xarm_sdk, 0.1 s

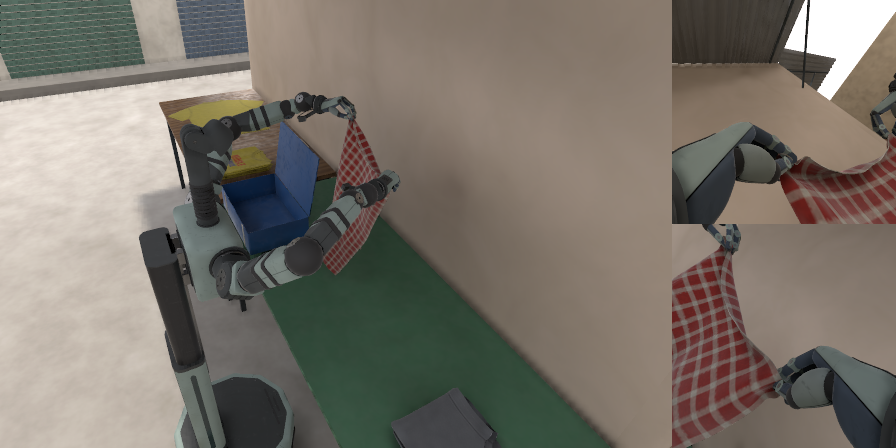R 602 -143 600, 48 42 -77, 75 26 61, 0, tips 14 43 101, 20 46 105, 3 45 104, -10 41 102. L 605 126 726, 45 -70 -55, -32 45 -84, 0, tips 11 -44 101, 18 -45 105, 2 -47 105, -11 -41 102. Base. Camera -94 -1123 1330, 37 71 -59, 89 -45 2
right.set_servo_cartesian([601.8, -142.6, 600.1, 141.6, -11.2, 117.5])
right.set_gripper_position(0)
right.move_thumb(13.6, 43.4, 100.8)
right.move_index(19.6, 46.4, 105.4)
right.move_middle(2.5, 45.2, 104.4)
right.move_ring(-10.3, 41.3, 102.3)
left.set_servo_cartesian([605.3, 125.7, 725.7, -123.3, -1.2, -146.3])
left.set_gripper_position(0)
left.move_thumb(11.2, -44.3, 100.8)
left.move_index(17.5, -45.3, 104.9)
left.move_middle(2.5, -47.3, 104.9)
left.move_ring(-10.6, -40.9, 102.5)
base.move(0.0, 0.0, 0.0)

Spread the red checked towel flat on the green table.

right.set_servo_cartesian([615.6, -146.1, 614.9, 138.0, -8.3, 114.7])
right.move_thumb(15.9, 60.6, 90.8)
right.move_index(16.4, 30.5, 98.2)
right.move_middle(3.5, 38.6, 101.1)
right.move_ring(-10.4, 41.2, 102.3)
left.set_servo_cartesian([619.9, 131.5, 715.0, -123.8, -0.9, -141.3])
left.move_thumb(15.9, -61.9, 90.7)
left.move_index(16.5, -29.4, 97.1)
left.move_middle(4.2, -39.6, 100.9)
left.move_ring(-10.6, -40.8, 102.5)
